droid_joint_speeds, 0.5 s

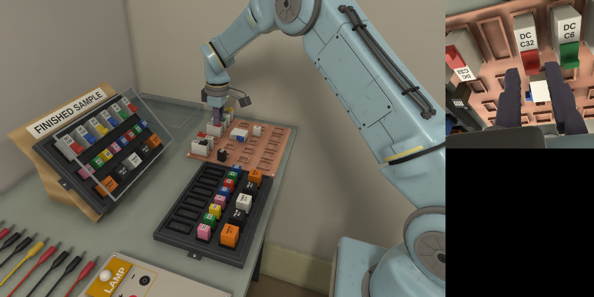R joints 37 50 1 76 -18 62 -53, 563 -362 919, 0 0 -100, 3 -100 0, 23. Torso joints 532. Base. Camera 265 350 1351, 30 -77 -57, -93 -37 1

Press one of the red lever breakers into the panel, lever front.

[-0.02, 0.13, 0.00, -0.08, 0.01, -0.05, 0.03, 0.68, 0.000, 0.000, 0.000, 0.000]
